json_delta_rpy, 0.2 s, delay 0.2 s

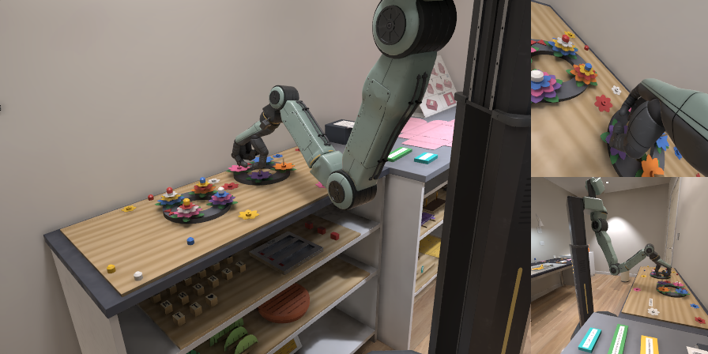R 441 -408 70, 0 0 -100, 87 -49 0, 7, tips 22 38 129, 24 76 131, 8 52 90, -13 48 79. Base. Camera 324 800 514, 6 -93 -37, -100 -4 -6

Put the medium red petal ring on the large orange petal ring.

{"arm": {"position": {"x": 21.9, "y": -2.2, "z": -13.0}, "rotation": {"roll": 0.0, "pitch": 0.0, "yaw": -0.3}}}
